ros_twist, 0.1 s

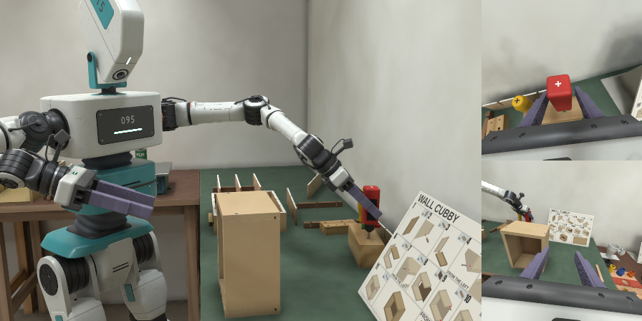R 535 -271 302, 66 67 -34, 71 -70 0, 66. L 730 401 159, 58 40 -71, 57 -82 0, 66. Base. Camera 1258 -880 577, -61 77 -20, 79 62 -2

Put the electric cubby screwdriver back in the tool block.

right_twist: {linear: {x: 0.000, y: 0.000, z: 0.000}, angular: {x: 0.00, y: 0.00, z: 0.00}}
right_gripper: {position: 0.066}
left_twist: {linear: {x: -0.013, y: -0.012, z: 0.017}, angular: {x: 0.00, y: 0.00, z: 0.00}}
left_gripper: {position: 0.066}
cmd_vel: {linear: {x: 0.000, y: 0.000}, angular: {z: 0.00}}
